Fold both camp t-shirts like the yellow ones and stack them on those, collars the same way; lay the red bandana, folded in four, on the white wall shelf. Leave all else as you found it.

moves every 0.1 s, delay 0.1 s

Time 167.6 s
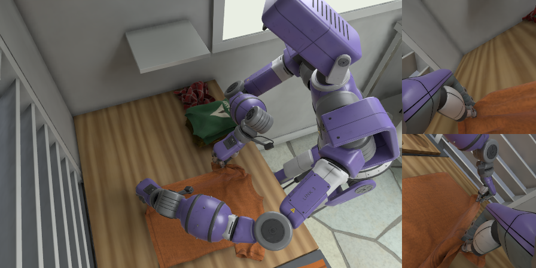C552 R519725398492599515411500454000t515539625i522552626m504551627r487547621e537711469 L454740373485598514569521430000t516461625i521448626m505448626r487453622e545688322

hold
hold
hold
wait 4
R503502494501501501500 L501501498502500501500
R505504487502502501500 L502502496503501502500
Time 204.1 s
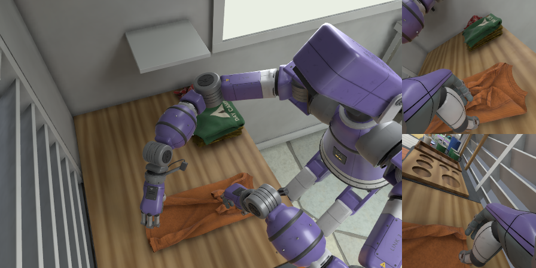C552 R464732351498600493480493402031t515524624i521570625m504570625r488570622e506677441 L529728357505600493558492419031t515476624i521430625m504430625r488430622e591689288

hold
hold
Re503511498
Re506520497
Re506521496
R500500500e506520495
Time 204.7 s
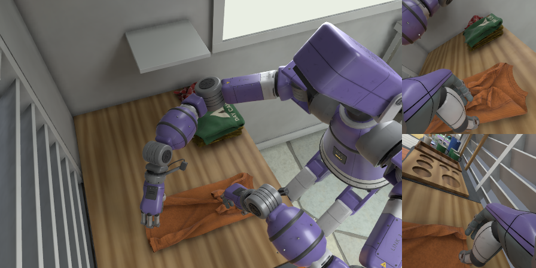C552 R464732351498600493481493402031t515524624i521570625m504570625r488570622e508683440 L529728357505600493558492419031t515476624i521430625m504430625r488430622e591689288

Re507520494
Re507520493
Re508521491
Re508520489
Re508517489
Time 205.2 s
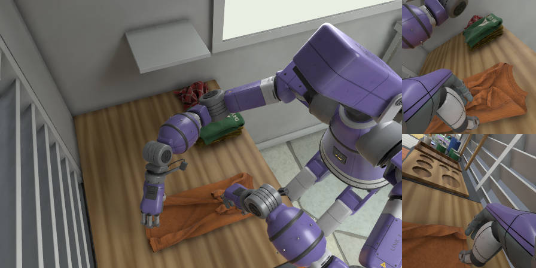C552 R464732351499600493481493402031t515524624i521570625m504570625r488570622e511692437 L530728357505600493558492419031t515476624i521430625m504430625r488430622e591689288

hold
hold
R498499505500503499500t500499500i500501500m500501500r500502500 L496500495501497500500t500502500i500499500m500498500r500498500
R496498511500506499500t500497500i500502500m500502500r500503500 L491499490503494501500t500503500i500498500m500497500r500497500
R494498516500508499500m500502500 L486498486505491502500e507499494
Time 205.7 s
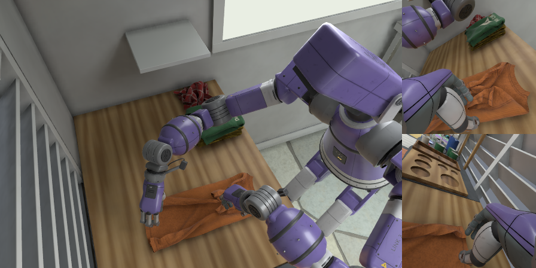C552 R463731353499600493477493403033t515523624i521571625m504571625r488572622e514696436 L528728355505600495562494422034t515478624i521429625m504429625r488428622e592689288

R493498520500511498500 L482498484506488503500t500501500
R493498521499512498500i500501500 L478498483505486503500
R494498520499511499500 L477499484505486503500
R495499518499511498500 L475499485505486503500
R496500515499511498500 L474500486504486502500
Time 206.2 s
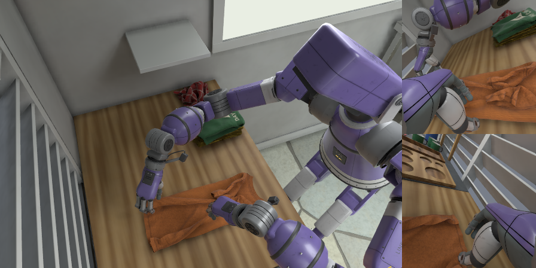C552 R460730364501600492457493410036t515521624i521573626m504572625r488573622e516697445 L516727347499600506579504439036t515479624i521428625m504427625r488427622e594690286

R496500512499511498500 L472501486503485501500
R497501510499510498500 L470500488502485500500
R499501508499510498500 L469501489502485500500
R500502506499510498500 L467503490502485500500
R500503505499509498500 L467505492502485500500
